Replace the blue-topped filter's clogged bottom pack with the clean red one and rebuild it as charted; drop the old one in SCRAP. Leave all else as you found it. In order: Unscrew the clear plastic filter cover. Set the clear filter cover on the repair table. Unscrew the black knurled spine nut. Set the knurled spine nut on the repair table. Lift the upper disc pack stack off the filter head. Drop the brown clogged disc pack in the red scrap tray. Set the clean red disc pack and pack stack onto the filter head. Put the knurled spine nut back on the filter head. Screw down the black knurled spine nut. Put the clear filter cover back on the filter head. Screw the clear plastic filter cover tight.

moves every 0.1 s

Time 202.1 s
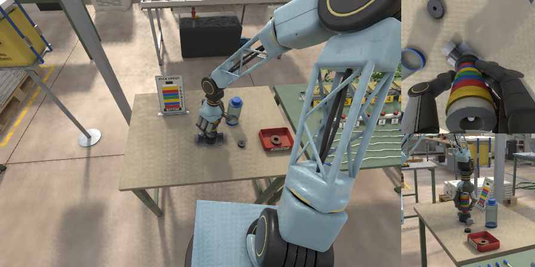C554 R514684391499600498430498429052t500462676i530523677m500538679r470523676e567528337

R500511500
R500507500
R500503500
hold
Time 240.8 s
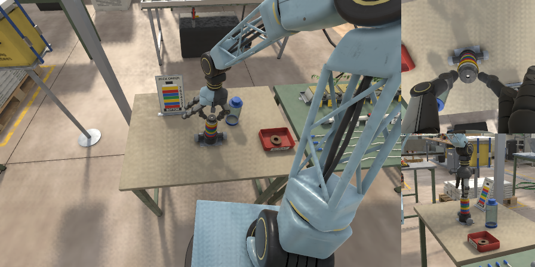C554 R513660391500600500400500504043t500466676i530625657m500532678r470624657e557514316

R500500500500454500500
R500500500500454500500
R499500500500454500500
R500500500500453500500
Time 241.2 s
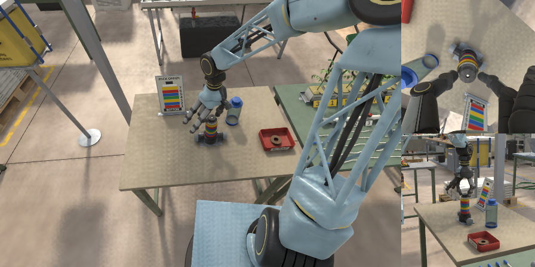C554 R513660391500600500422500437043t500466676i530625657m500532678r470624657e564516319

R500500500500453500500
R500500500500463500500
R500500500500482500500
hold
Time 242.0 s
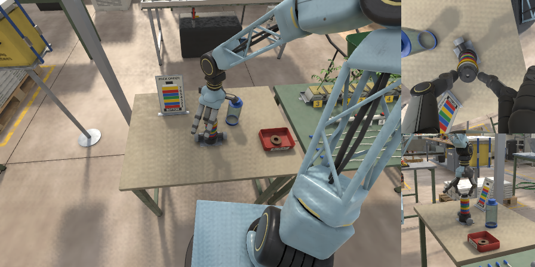C554 R513660391499600499456499410040t500467676i530625657m500531678r470624657e570518321

R501500500500500500500t500510500m500490500
Rt500511500m500493500
R500500500t500502499m500496498
Rt500507497i500497503m500488495r500495504
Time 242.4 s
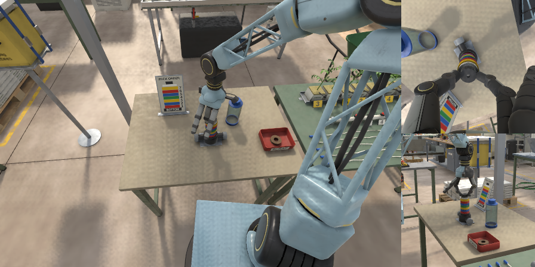C554 R513660391500600500456499410034t500471677i530625657m500528679r470624657e570518321

Rt500511495i500493506m500480492r500493506
R500500499500503500500t500513495i500491508m500478492r500493506
R500499500500520500500t500514496i500492506r500492506
R500499500500538500500i500492506r500492506
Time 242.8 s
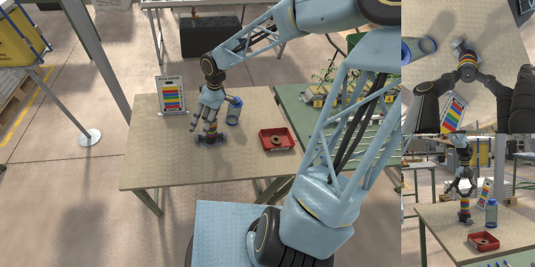C554 R513660391499600500438499421031t500471676i530614666m500526678r470615665e568518321

R500499500500546499500i500493505r500492506
R500499499500547499500i500497502r500492505
R500499499500546500500r500492505
R500499499500546500500r500493504
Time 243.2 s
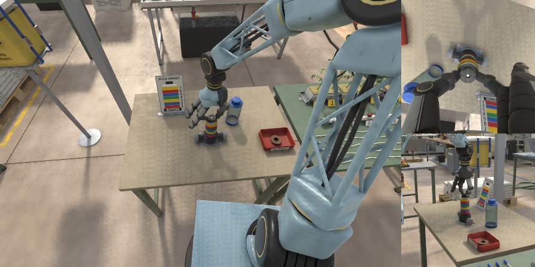C554 R513660391500600500402500481031t500471676i530606672m500526678r470606671e561515318

R500499500500546500500m500480493r500492504
R500499499500546500500
R500499499500545500500r500495503
R499500499500544499500r500495502
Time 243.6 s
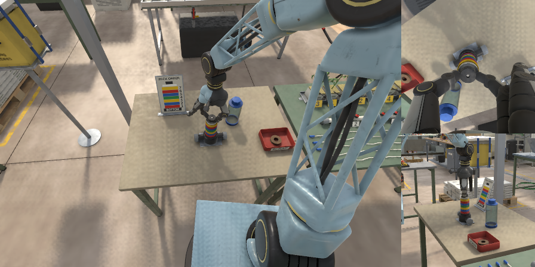C554 R514660391500600500412500548031t500471676i530605672m500526678r470599675e554514315

R499499499500544499500
R499499499500545500500
R499500500500545500500
R499499500500544500500
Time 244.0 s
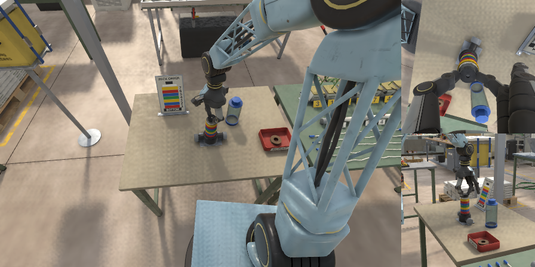C554 R514660391500600499463500593031t500471676i530605672m500526678r470595676e549513314

R498499500500544500500
R498500500500544500500
R498499500500544499500
R498499500500545499500
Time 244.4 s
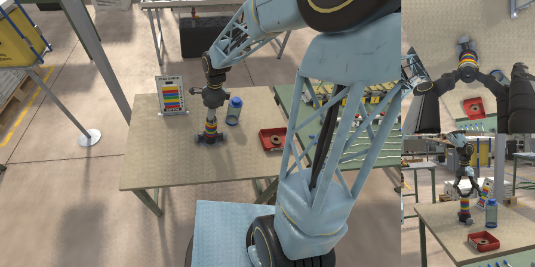C554 R514660391500600499529501596031t500471676i530605672m500526678r470595676e544513312

R498500501500545500500
R499499501501544500500
R499499501501544500500
R498500501500545500500e493500498
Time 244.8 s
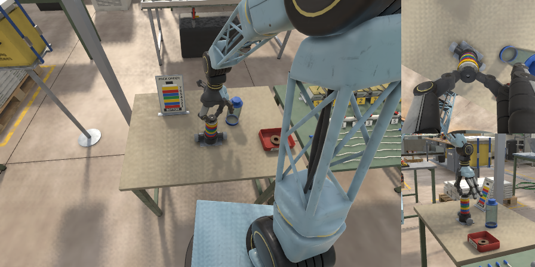C554 R514660391499600500583501555031t500471676i530605672m500526678r470595676e540512311

R499500502500545500500
R499499502500544499500
R499499502500544499500
R499500502500544500500
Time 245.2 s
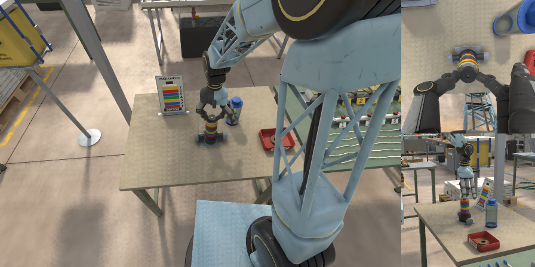C554 R514660391500600499600500490031t500471676i530605672m500526678r470595676e536513310

R500500502501544500500
R500500502501545499500
R500499502500545499500
R500499502500536500500
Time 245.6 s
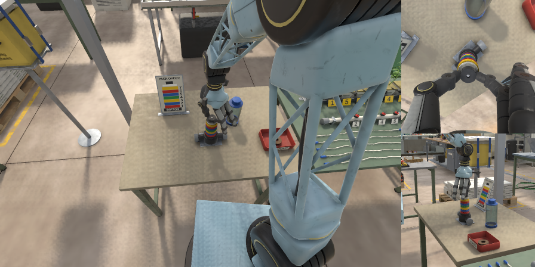C554 R513660391500600499572500431031t500472676i530605672m500526678r470595676e531513308

R501500501500518500500
hold
hold
R501499501t500511497i500502499m500483495
Rt500504499i500501499m500493499
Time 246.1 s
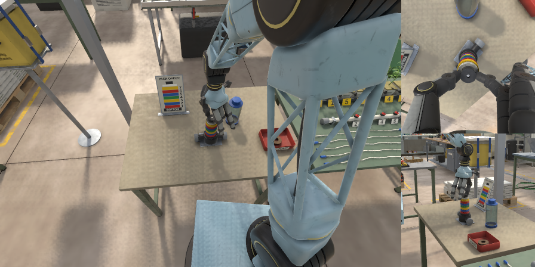C554 R513660391499600499565500424031t500472676i530605672m500526678r470595676e530513308

Rt500499500i500501500m500501500
hold
R501500501t500499500i500499501
R501500501500496500500t500499500i500499501m500500499
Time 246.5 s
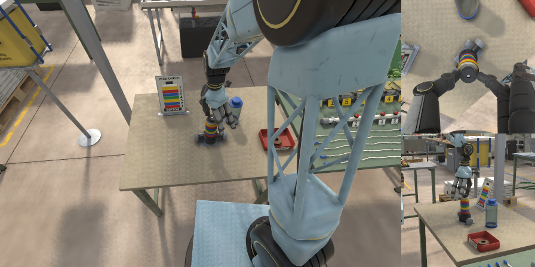C554 R513660391500600499565500424035t500470676i530606672m500529679r470595676e530513308

R500500500500481500500t500497500i500501499m500502500r500502499
R500500500500464500500t500495500i500506496m500504500r500510495
R500500500500456500500i500508495m500504500r500519489
R500500500500455501500i500515489m500502500r500520488
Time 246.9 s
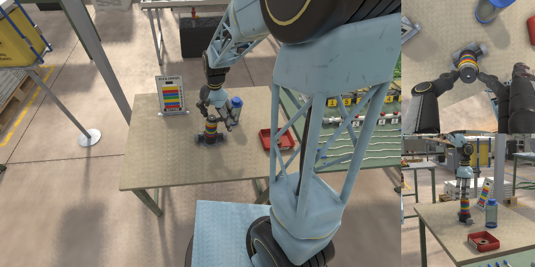C554 R513660391500600499592500461043t500466676i530608670m500532678r470604671e533513309

R500500499500456501500i500509493r500518488
R501500499500456500500r500511492
R500500500500455500500i500511491r500507494
R500500501500455501500i500512490r500504496
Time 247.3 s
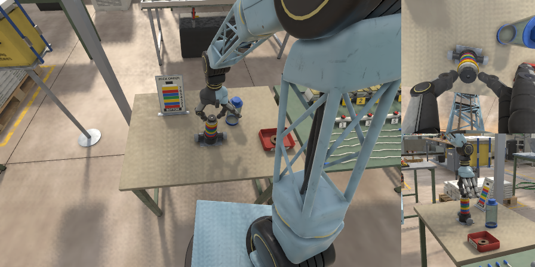C554 R513660391500600500596500528045t500465676i530614666m500533678r470622660e537513310

R500500500500456501500
R500500499500456500500
R500500500500456500500i500502498
R500500500500456501500r500501500
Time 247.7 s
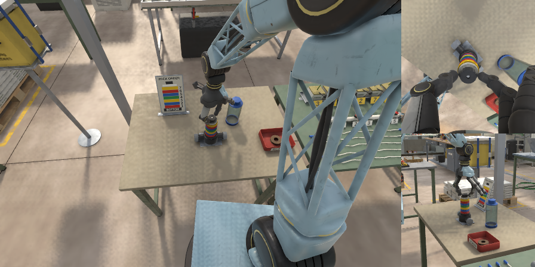C554 R513660391500600500557500582045t500465676i530624658m500533678r470624657e542513311

R501500500500456501500
R500500500500456500500i500502498
R500500500500455500500i500503497e513501505
R500500500500455500500
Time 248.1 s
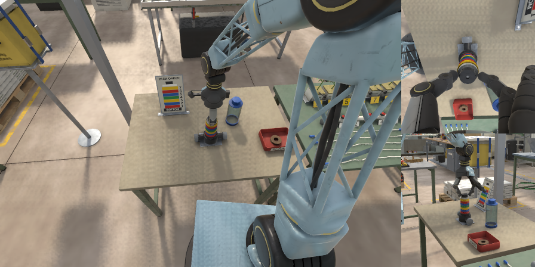C554 R513660391500600500492500600045t500465676i530622659m500533678r470625657e547513313

R501499500500456500500
R500499500499456500500
R500500500499456500500
R501500500500456501500
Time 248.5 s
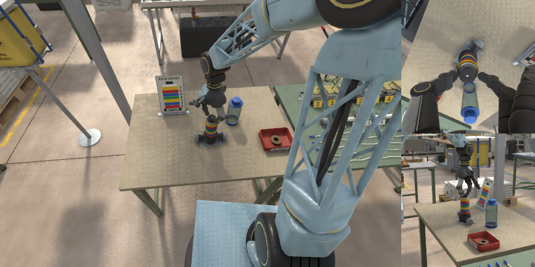C554 R513660391500600500431500572045t500465676i530622659m500533678r470625657e551514315

R500500499500456501500
R500500500500456500500
R500500501500455500500
R500500500500455500500
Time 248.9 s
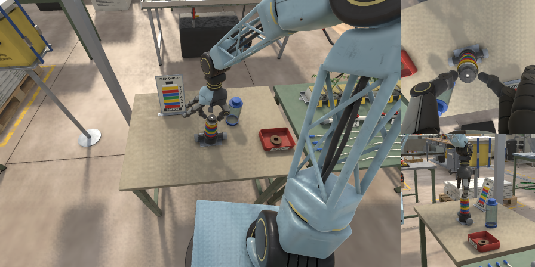C554 R513660391500600500401500512045t500465676i530622659m500533678r470625657e557514316

R500500500500454500500
R500500500500454501500
R500500500499454501500
R501500500500454500500e520507508
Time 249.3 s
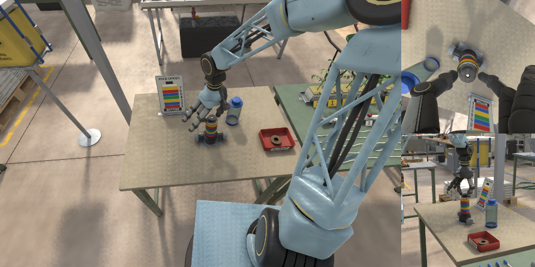C554 R513660391499600499417499445045t500465676i530622659m500533678r470625657e563516319

R500500500500453500500
R500500500500463500500
R500500500500482500500
R499500499500495500500
